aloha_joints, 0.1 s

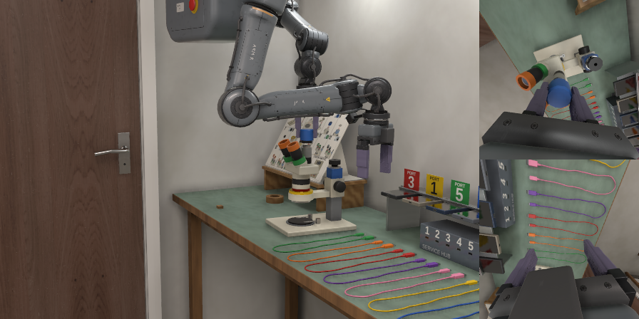R joints -22 -3 19 122 21 -102 34, 269 -380 248, 0 0 -100, -96 -27 0, 94. L joints 85 3 -114 108 -68 -12 65, 309 -18 305, 0 0 -100, 78 -62 0, 42. Torso joints 700. Base. Camera -783 -1559 528, 48 86 -16, 88 -48 0
[1.483, 0.051, -1.993, 1.880, -1.188, -0.212, 1.139, 0.45, -0.377, -0.052, 0.339, 2.137, 0.374, -1.779, 0.599, 1.00, 0.700, 0.000, 0.000, 0.000]

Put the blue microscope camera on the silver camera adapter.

[1.479, 0.050, -1.996, 1.875, -1.184, -0.216, 1.134, 0.34, -0.377, -0.052, 0.339, 2.137, 0.374, -1.779, 0.599, 1.00, 0.700, 0.000, 0.000, 0.000]
